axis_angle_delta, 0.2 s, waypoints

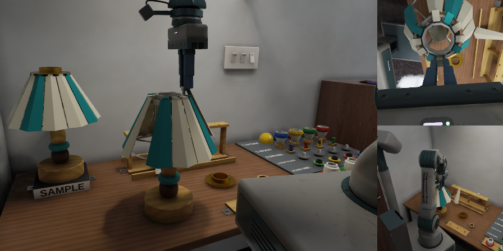R 377 268 1096, 0 -2 -100, 98 22 0, 11. Base. Camera -206 389 1157, 94 -21 -26, -21 -98 2

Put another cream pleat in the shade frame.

position: 0.0 0.0 -0.1; gripper: 0.8
base: 0.0 0.0 0.0
